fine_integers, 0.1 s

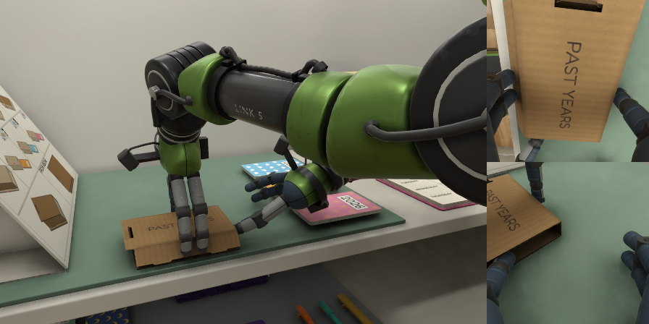R 502 191 30, 64 59 -49, 72 -69 11, 118, tips 0 -68 146, 12 67 146, -12 67 146. L 489 303 36, 1 0 -100, 99 -11 1, 103, tips 0 57 146, 12 -63 147, -12 -63 146. Base. Camera -37 465 300, 85 -43 -29, -46 -89 -2
50182,19102,2966,-22442,-10414,-13845,11837,0,-6846,14562,1151,6702,14647,-1151,6702,14647,48910,30285,3571,23353,20897,128,10323,0,5699,14609,1152,-6335,14681,-1151,-6334,14645,0,0,0

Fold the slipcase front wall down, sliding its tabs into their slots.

49953,18914,1709,-22702,-10997,-14024,11766,0,-6828,14635,1152,6711,14639,-1152,6711,14639,49363,30259,3327,23162,20725,578,8962,0,5698,14709,1152,-6435,14681,-1151,-6434,14645,9,-4,-3
